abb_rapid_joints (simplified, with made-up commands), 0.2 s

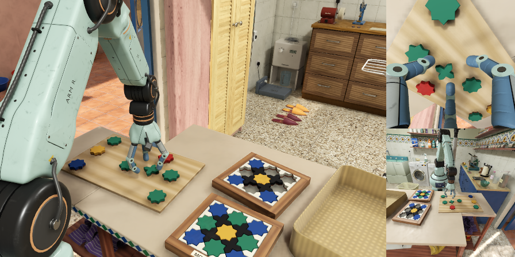R joints -11 30 108 -3 35 -86, 454 91 72, 0 0 -100, -15 99 0, 59, tips 0 -38 147, 33 19 147, -33 18 147. Torso joints 285. Base. Camera -229 -378 641, 80 37 -48, 42 -91 0
MoveAbsJ [-11.0,30.2,107.9,-2.8,34.9,-85.5], v10, fine, tool0;
g_MoveTo 59.4;
Set_thumb [0.0,-37.7,147.1];
Set_index [32.7,19.0,147.0];
Set_middle [-32.7,18.4,147.0];
Set_torso [284.6];
Set_base [0.0,0.0,0.0];

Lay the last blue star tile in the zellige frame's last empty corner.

MoveAbsJ [-17.5,30.9,106.8,-3.3,35.5,-79.2], v300, fine, tool0;
g_MoveTo 59.6;
Set_thumb [0.0,-37.6,147.1];
Set_index [33.1,19.2,146.9];
Set_middle [-32.5,18.4,146.9];
Set_base [-0.1,-0.1,0.0];
